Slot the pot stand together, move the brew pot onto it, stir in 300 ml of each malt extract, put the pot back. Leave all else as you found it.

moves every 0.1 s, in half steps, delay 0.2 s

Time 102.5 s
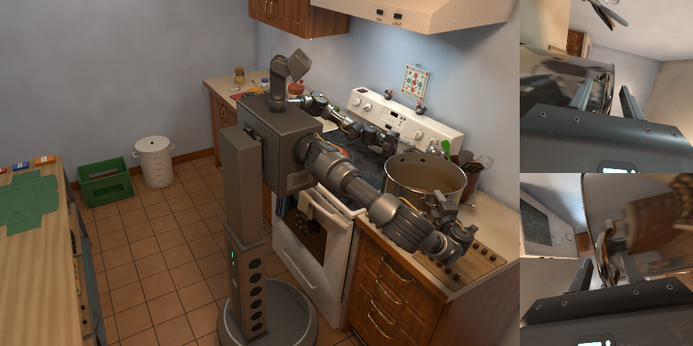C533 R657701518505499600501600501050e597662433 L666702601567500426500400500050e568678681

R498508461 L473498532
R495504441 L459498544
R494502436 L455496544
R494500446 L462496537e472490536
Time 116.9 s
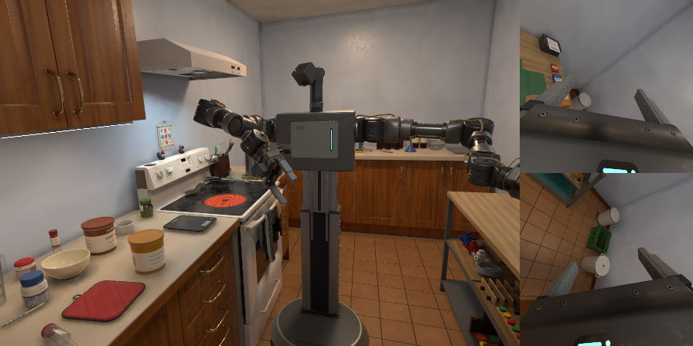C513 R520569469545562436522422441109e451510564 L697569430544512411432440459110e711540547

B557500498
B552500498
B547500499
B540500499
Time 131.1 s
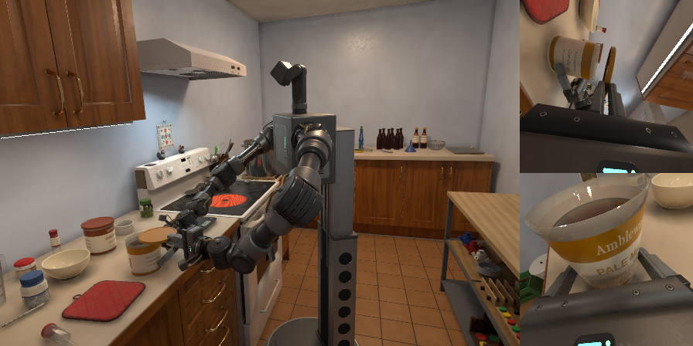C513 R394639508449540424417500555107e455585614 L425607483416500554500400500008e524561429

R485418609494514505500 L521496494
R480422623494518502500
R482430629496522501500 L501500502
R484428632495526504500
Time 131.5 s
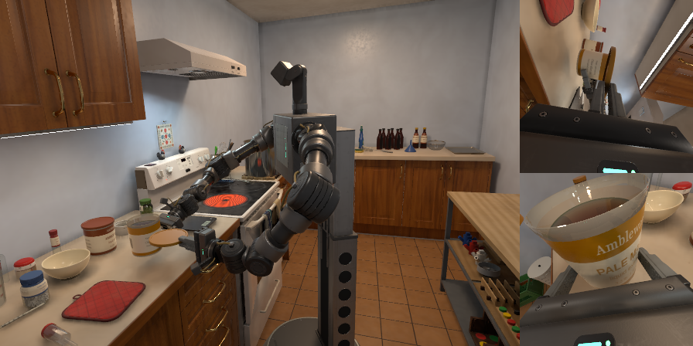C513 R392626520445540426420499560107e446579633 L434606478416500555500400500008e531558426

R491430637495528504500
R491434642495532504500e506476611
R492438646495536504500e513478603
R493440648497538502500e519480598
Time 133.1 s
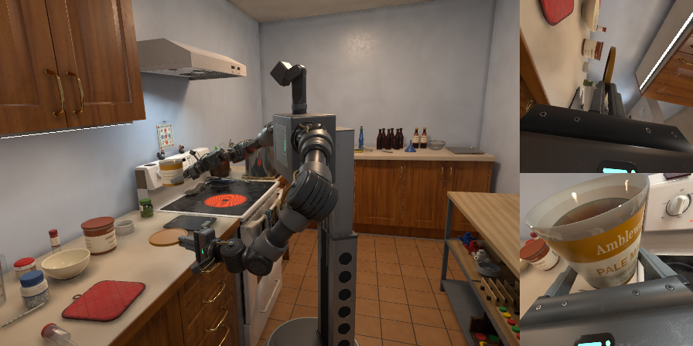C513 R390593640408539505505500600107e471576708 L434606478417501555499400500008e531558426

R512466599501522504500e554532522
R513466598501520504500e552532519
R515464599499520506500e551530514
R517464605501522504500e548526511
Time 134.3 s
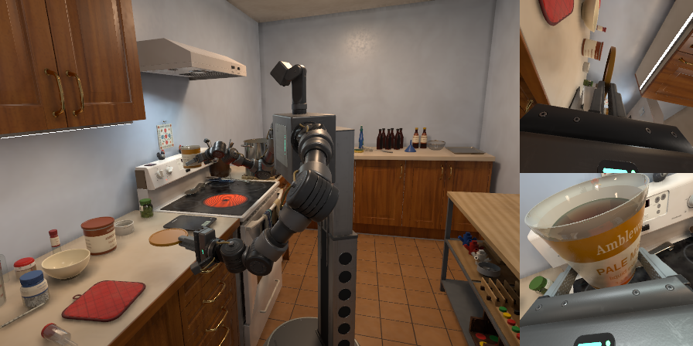C513 R402586710422539548552500585107e507602711 L434606478417501555499400500008e531558426

R566492638502528503500
R569500631502524503500
R572504626502518503500
R577504625505512504500
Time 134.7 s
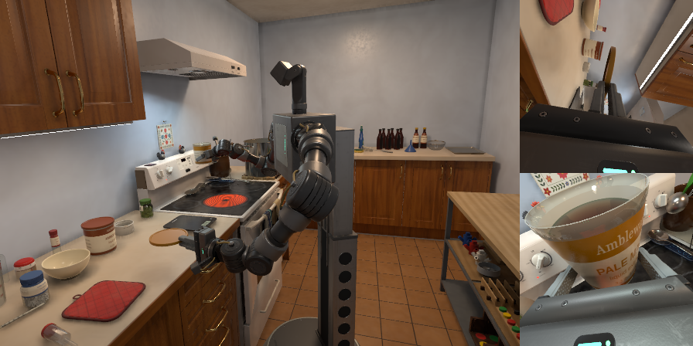C513 R414586739434539564570500572107e518600716 L434606478417501555499400500008e531558427

R580494620505508504500
R582478616
R583456610
R581434607504504502500
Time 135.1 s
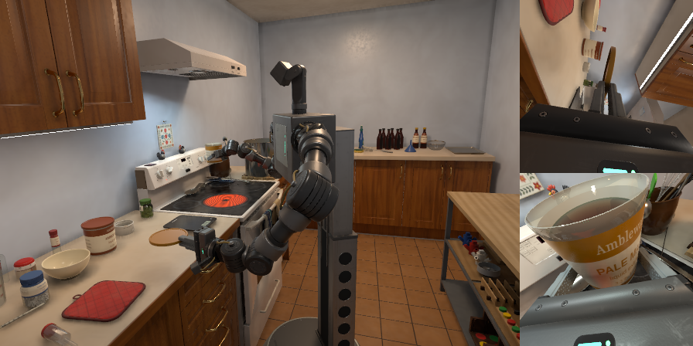C513 R426590762440539569576500566106e529603715 L434606478417501555499400500008e531558426

R579414601504510502500
R576404598502516503500
R573400593504518505500
R574396592505520504500
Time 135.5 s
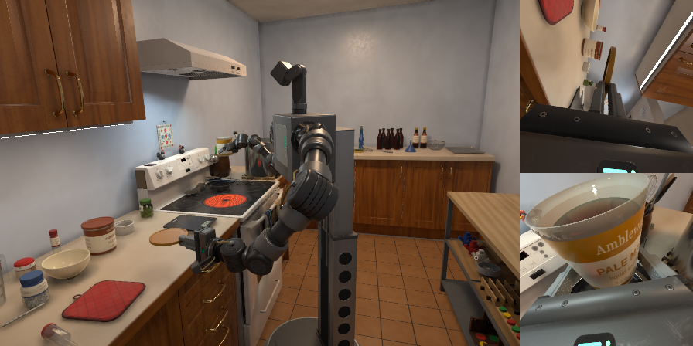C513 R444581788442540571578500563107e530598719 L434606479417501555499400500008e531558427

R579402591504520502500
R584412592504520502500
R594434595504516502500
R599456595507512502500e529470516
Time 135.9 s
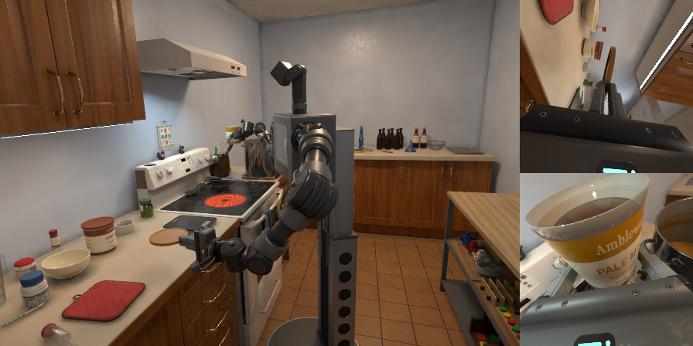C513 R457565806450540577584500554106e528585728 L434606479417501555500400500008e531558427

R599480588507508502500
R593492577504506502500
R579496561
R562494546504502505500
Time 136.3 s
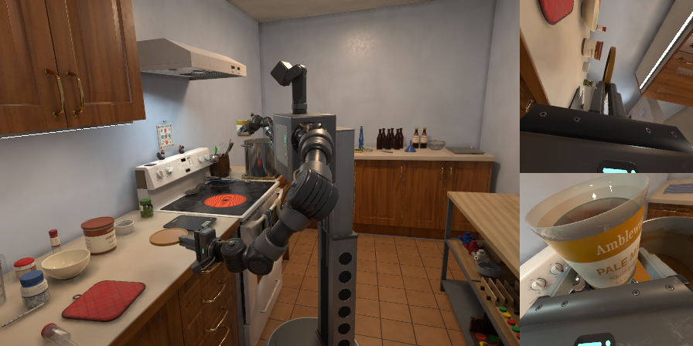C513 R478556828458539582589501546106e532576733 L434606479417501555500400500008e531558426

R543494528503502508500
R525494514500502510500
R508490501498502511500
R498488494500500513500
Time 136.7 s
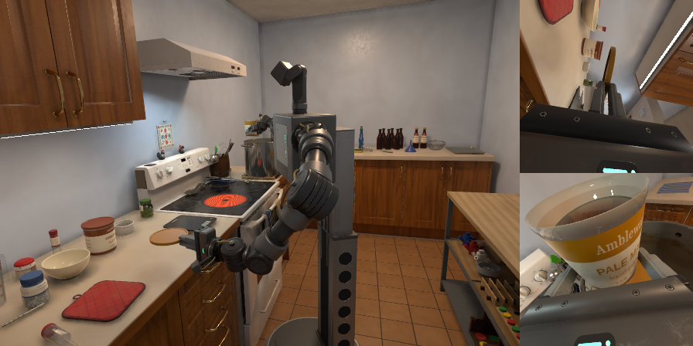C513 R490558839458539582589503545106e536571734 L434606479417501555500400500008e531558426

R496488491502500509500
R498488491502500506500
hold
hold
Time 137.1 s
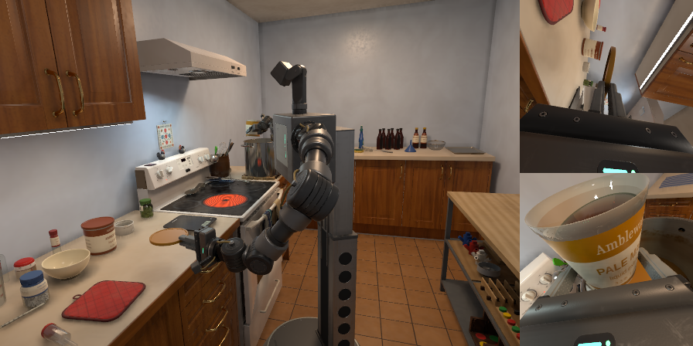C513 R491558840455539581589511544107e535571734 L434606479417501555500400500008e531558426

hold
hold
hold
L504502492
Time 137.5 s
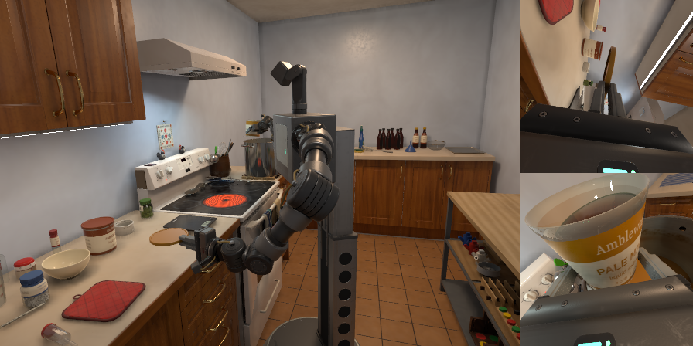C513 R491558840455539580589512544107e535571734 L434606479417501555500400500008e531558426

hold
hold
hold
R501488492501500504500
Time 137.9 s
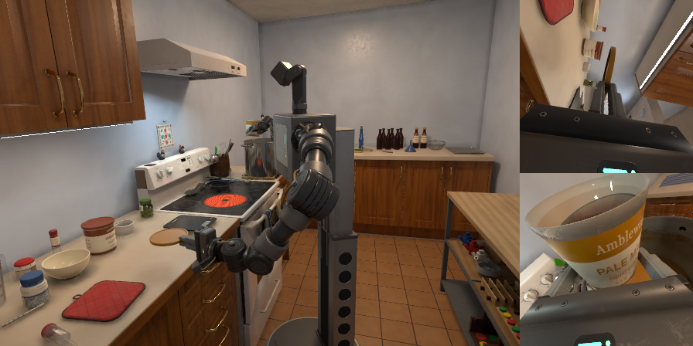C513 R490558840455539580589512544107e535571734 L435606478417501555500400500008e532558426

R497488490498500507500
R492486489494500515500
R488486487494500522500
R485484484490500530500
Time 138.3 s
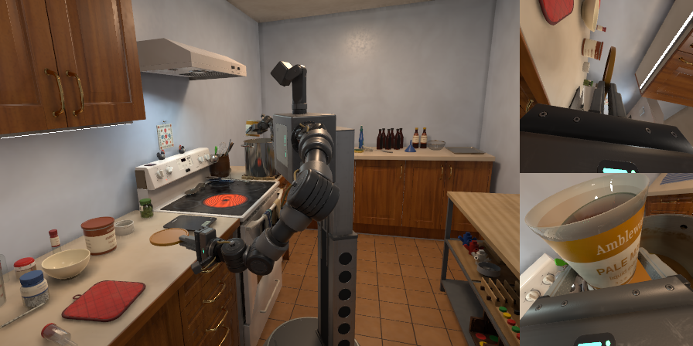C513 R490558840455539580589513544107e534571735 L435606478417501555500400500008e532558426

R484486482487500532500
R482480483486500535500
R484480485486500535500e472508493
R485478486486500535500
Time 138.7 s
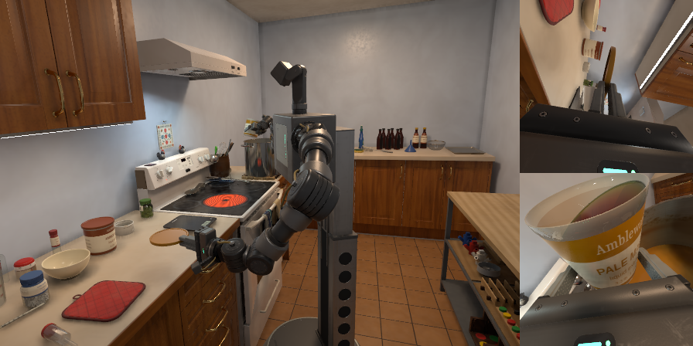C513 R487557838447538576584535541107e531571735 L435606478417501555500400500008e532558426

R486478485486500535500
R489476486486500535500
R493476488486500535500 L504500495
R496476491490500530500
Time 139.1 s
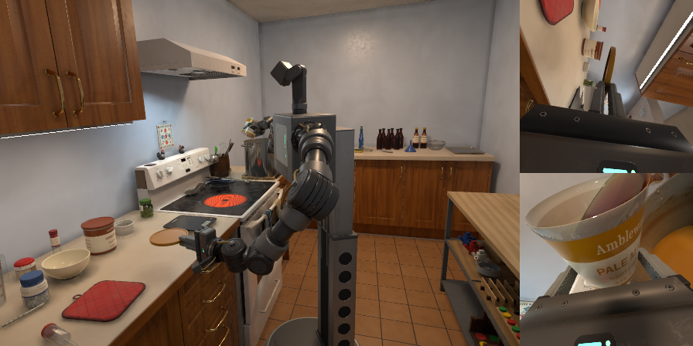C513 R483556836439533572573559535107e525571735 L434606478417501555500400500008e531558426

R500476493492500523500
R500478493495500516500
R500480493498500511500
hold
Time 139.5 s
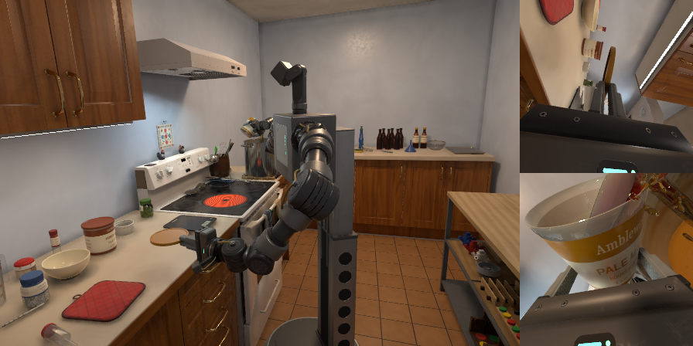C513 R481553835432526569558577528107e523570735 L435606478417501555500400500008e532558426

hold
R504492495503500500500
hold
hold
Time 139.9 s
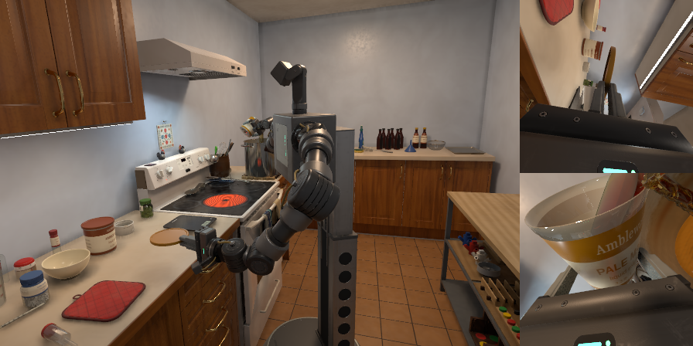C513 R481551835431524568554580526107e522569735 L435606478417501555500400500008e532558426

hold
hold
hold
hold
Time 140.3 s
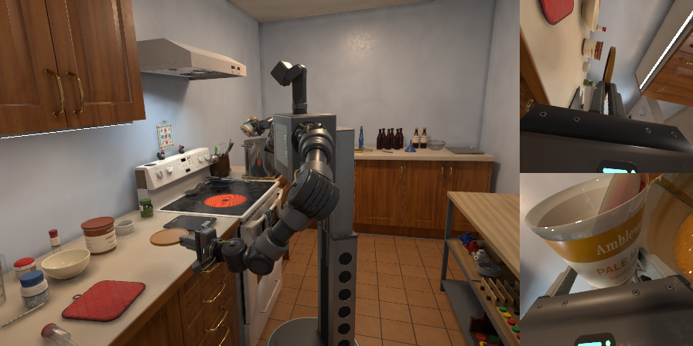C513 R481552835431525568554580526107e522569735 L435606478417501555500400500008e532558426

hold
hold
hold
hold
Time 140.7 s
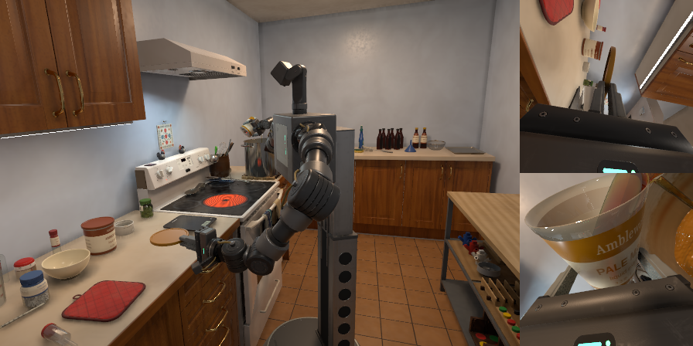C513 R481552835431524568554580526107e522569735 L435606478417501555500400500008e532558426

hold
R502494496505500496500
R502498496507500492500
R505502496512500486500
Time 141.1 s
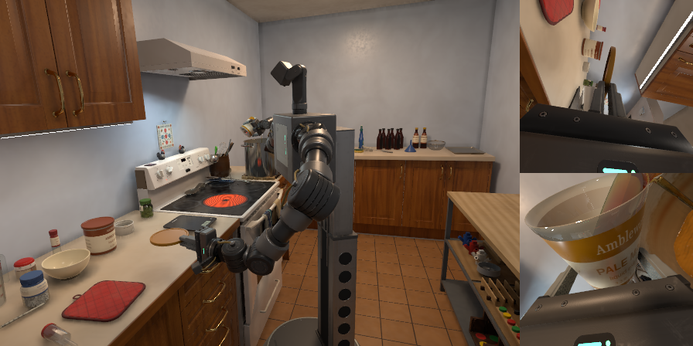C513 R481552835431524568554580526107e522569735 L435606478417501555500400500008e532558426

R506504498514500479500
R509504498516500475500
R509502498516500475500
R508500497511500482500
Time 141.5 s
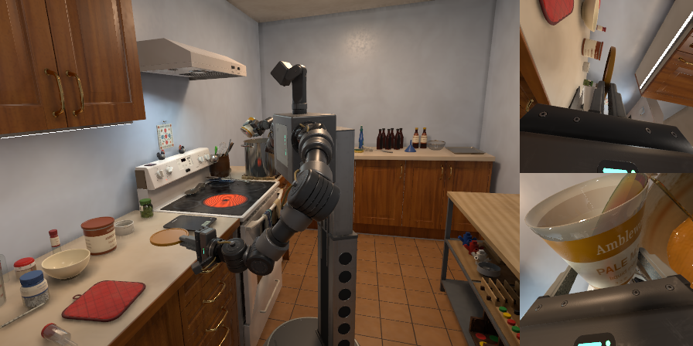C513 R482553835434528570561573530107e523570735 L435606478417501555500400500008e532558426

R505496496509500488500
hold
hold
hold
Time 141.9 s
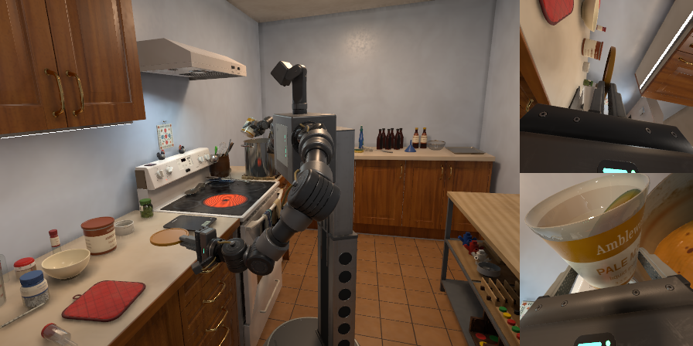C513 R483555836438532571571561534107e526571735 L435606478417501555500400500008e532558426

R505492496503500498500
R506494498505500494500
R507496500510500487500
R509498498514500482500e505510496
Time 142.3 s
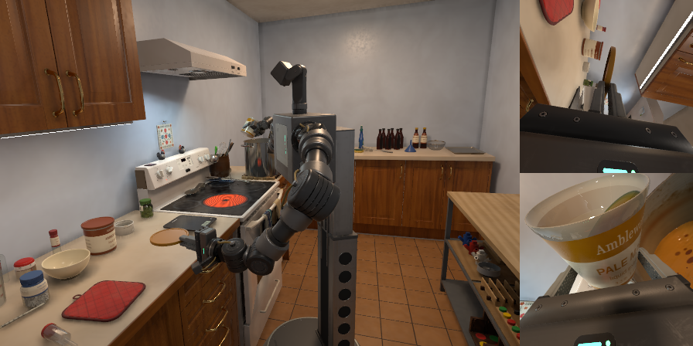C513 R483555836438532572572560535107e526571735 L435606478417501555500400500008e532558426

R514498502516500475500
R517498502518500471500
R521498504519500468500
R521498504520500467500
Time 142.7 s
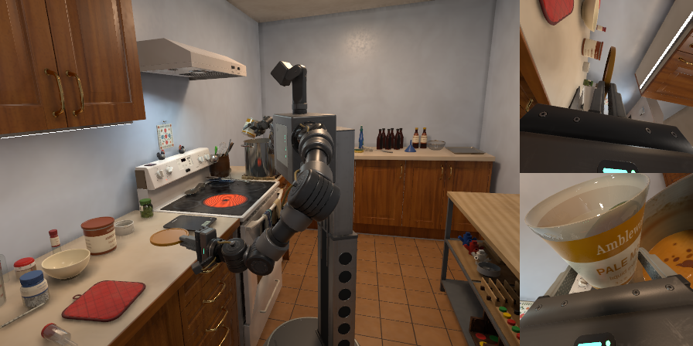C513 R485556837443535574579547539107e528571734 L435606478417501555500400500008e532558426

R514494502520500467500
R502492496519500468500
R482486483517502472500
R462482473515502476500
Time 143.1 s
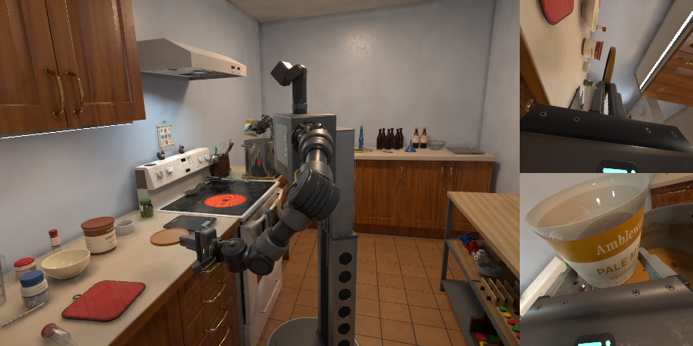C513 R488557839452539579588522543107e533571735 L435606478417501555500400500008e532558426

R436482458511500484500
R415484447508500491500e478514494
R397492433506498498500
R387502423503494500500
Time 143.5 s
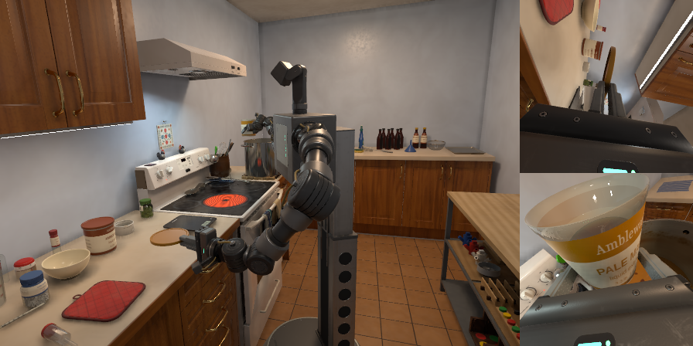C513 R481556835460540582590502543106e533572734 L435606478417501555500400500008e532558426

R387520417501486502500
R391534412501478502500
R403552405501468502500
R410560397502460503500e497554472
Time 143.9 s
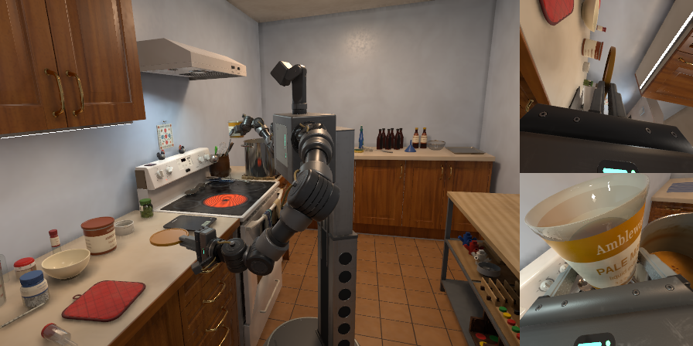C513 R458558820457540581589500547106e527575733 L435606478416501555499400500008e532558426

R420564390501450502500e502558469
R424562382501444502500
R431554375501444502500
R435544371500448503500
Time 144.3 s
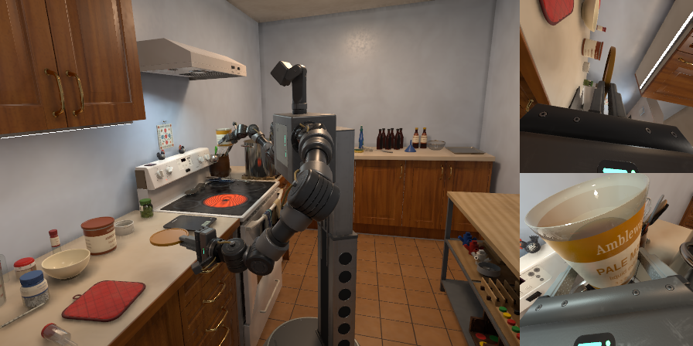C513 R438571801437540567573500569106e526584728 L435606478417501555499400500008e532558426

R434530369500458503500
R431522369501470504500
R433512371e469540468
R435506371501498502500e456540465
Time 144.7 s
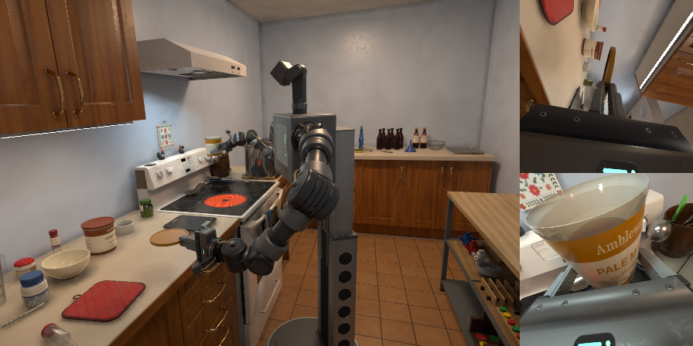C513 R423582775418540540544500590107e526590724 L435606478417501555500400500008e532558426

R440498370500508503500
R447496370500514503500
R457492367501518504500e444538452
R467490367502518503500e445534454
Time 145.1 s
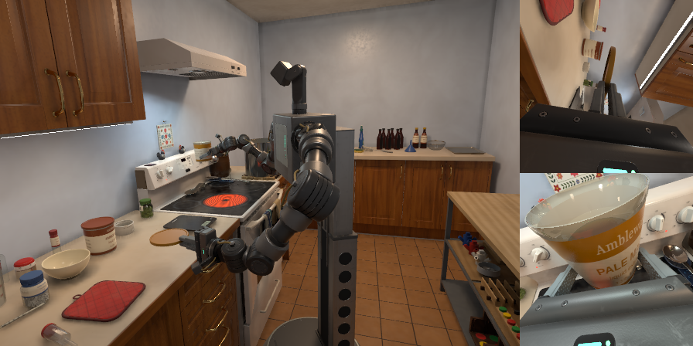C513 R409585750417540538541500591106e517597718 L435606478416501555499400500008e532558426

R478492361500512503500e457520470
R487492360e468492501
R499494358500494503500e477484510
R509496358501486502500e474490502
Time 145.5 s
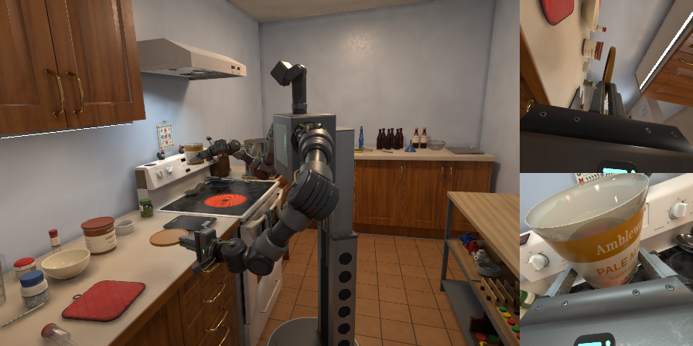C513 R401585722422539548553500585106e505603710 L435606478416501555499400500008e532558426

R517502352501476502500e478510481
R521506354501468502500e487522470
R521518352501456502500e508540457
R521522359501452502500e524556442 L502500499
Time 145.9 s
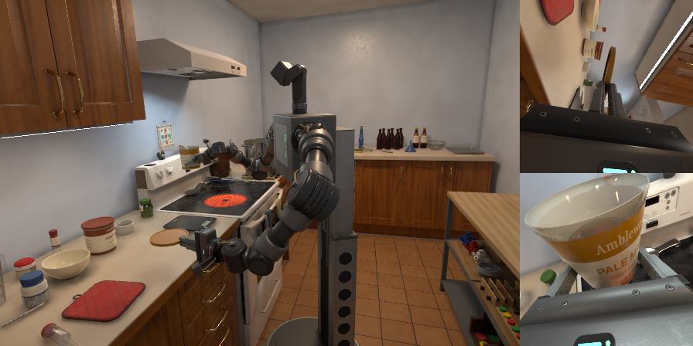C513 R401585693418539542546500589106e500603707 L435606478417501555499400500008e532558426

R515520394501460502500e524550449
R508508434501474504500e515526474
R500500453501480504500e501488522
R500502460500482503500e479428588
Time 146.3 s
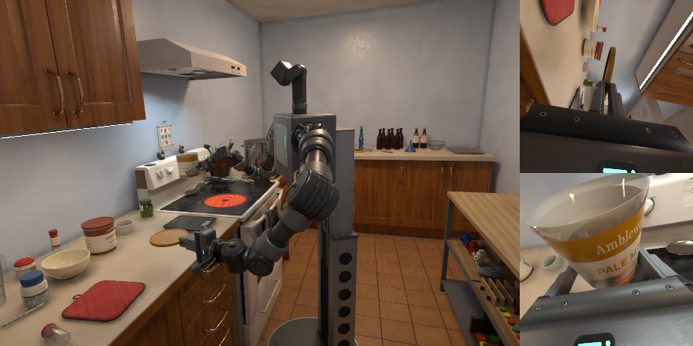C513 R404590665410540517518500598106e503613696 L435606478417500555499400500008e532558426

R504508465501484502500e472412596
R503506468500486500500e477444560
R502512446500480500500e488494507
R496512408500470503500e486526465
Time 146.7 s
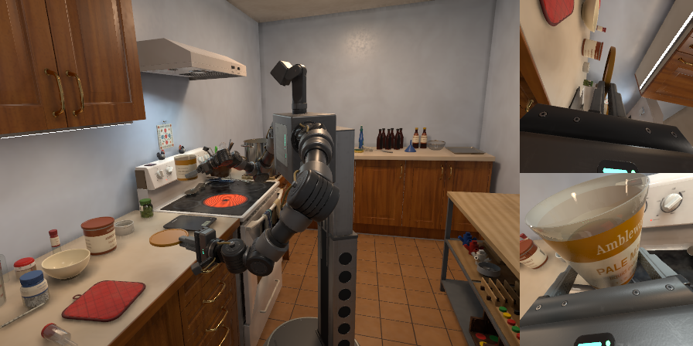C513 R404592656408539506507500600106e500603707 L434606478417500555499400500008e531558426

R491524372500462503500e480548437
R485524354500462503500e472552416
R481520354500466503500e465544411
R479516353498468501500
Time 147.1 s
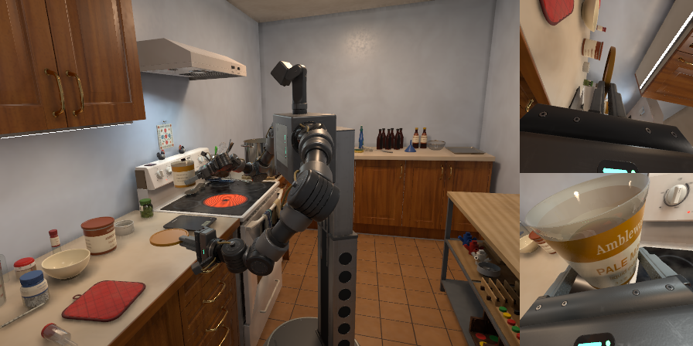C513 R403598638409540487486500599107e496605702 L435606478417501555500400500008e532558426

R477512357498472501500
R475506356498474504500
R475506354498474504500e457516397
R476506355497474502500e460508400
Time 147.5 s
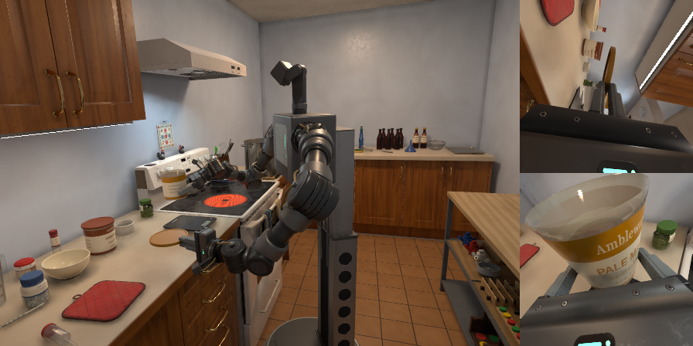C513 R398603612414540469466500594106e486612684 L434606478416501555499400500008e532558426

R481510354498474501500e461500404
R486516355498472501500e461492409
R493520355498470504500e461484419
R499524358497472502500e464480422
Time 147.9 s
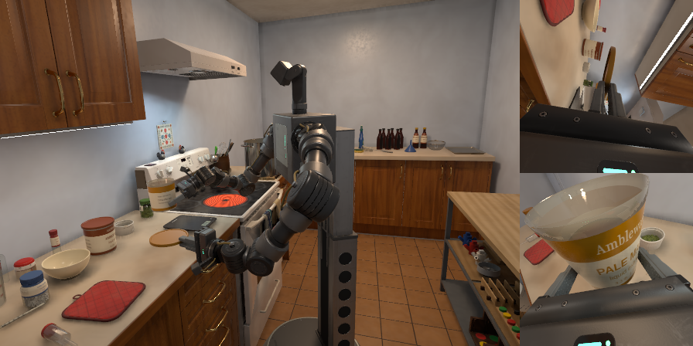C513 R392606578422540452448500585106e476613663 L434606478416501555499400500008e532558426

R506530358497472502500e469478416
R511534362498472501500e480480410
R517538362498472501500
R521544369497476502500
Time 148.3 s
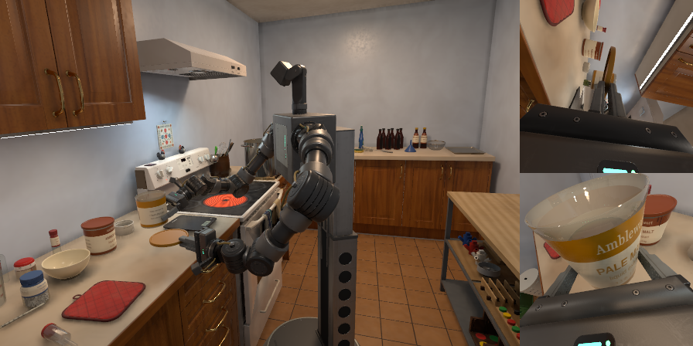C513 R390613549433540437431500573106e468609646 L434606478417501555499400500008e532558426

R525548381497480502500
R526550405497486502500
R524548432498490501500
R517548462497494500500
